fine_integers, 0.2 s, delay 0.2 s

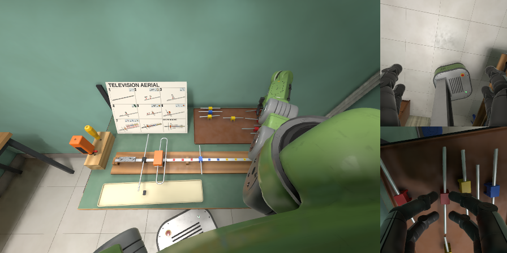R 430 -665 58, -6 5 -100, -84 53 8, 15, tips 19 -15 147, 18 16 147, -18 16 146, -18 -16 147. L 20 538 136, 0 0 -100, 96 -28 0, 126, tips 18 74 147, 18 -74 147, -18 -74 147, -18 74 147. Base. Head -25 55. Camera 97 -33 761, 52 -24 -82, -42 -91 0
42971,-66520,5764,14998,-27211,-1169,1472,1886,-1519,14681,1842,1554,14671,-1842,1551,14648,-1842,-1570,14660,1983,53845,13578,-25111,-18807,-39,12610,1842,7400,14657,1842,-7407,14654,-1842,-7407,14654,-1842,7408,14654,0,0,0,-4360,9611

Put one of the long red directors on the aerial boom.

42920,-66630,5609,14976,-27222,-974,1438,1890,-1525,14681,1842,1520,14682,-1842,1559,14643,-1842,-1579,14657,1963,53939,13519,-25120,-18814,-28,12610,1842,7401,14657,1842,-7408,14653,-1842,-7408,14653,-1842,7408,14653,5,-1,-1,-4357,9610
